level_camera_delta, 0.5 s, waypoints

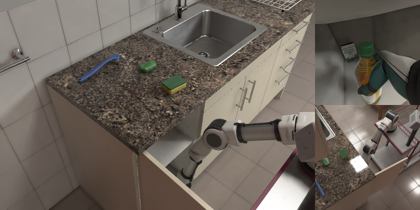R -51 1387 876, -66 75 -10, -15 0 99, 83, tips 17 3 124, 22 100 125, 4 101 126, -13 95 122. Camera 1728, 0 68 74, 100 0 0

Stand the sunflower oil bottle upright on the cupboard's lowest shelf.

R510500500500507500513t499482497i499507499m500506500r500512500
